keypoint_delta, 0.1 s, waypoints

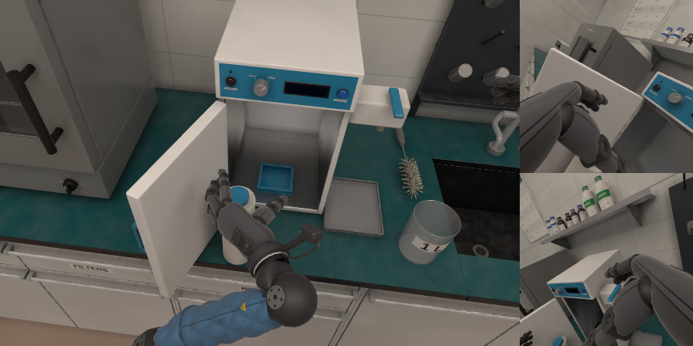R 390 339 436, -88 47 10, 1 -20 98, 96, tips 17 -13 122, 29 106 123, 6 107 125, -18 107 121. L 8 526 433, 20 29 93, 95 16 -25, 96, tips 17 13 122, 29 -106 123, 6 -107 125, -18 -107 121. Camera 863, 3 74 67, 100 -4 0

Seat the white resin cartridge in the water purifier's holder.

R500500500500500500500501500 L511600490450518524439550458t500500500i500500500m500500500r500500500
